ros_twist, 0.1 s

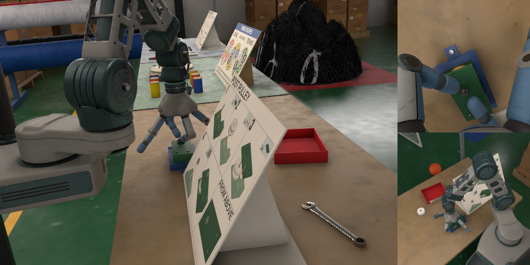R 397 132 41, 0 0 -100, 19 -98 0, 24, tips 0 -21 128, 124 0 138, 0 21 128, -124 0 139. Base. Camera 176 -928 471, 24 91 -35, 96 -28 -8

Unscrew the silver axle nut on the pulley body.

twist: {linear: {x: 0.000, y: 0.000, z: 0.000}, angular: {x: 0.00, y: 0.00, z: 0.00}}
gripper: {position: 0.014}
thumb: {thumb_x: 0.000, thumb_y: 0.000, thumb_z: 0.000}
index: {index_x: 0.000, index_y: 0.000, index_z: 0.000}
middle: {middle_x: 0.000, middle_y: 0.000, middle_z: 0.000}
ring: {ring_x: 0.000, ring_y: 0.000, ring_z: 0.000}
cmd_vel: {linear: {x: 0.000, y: 0.000}, angular: {z: 0.00}}
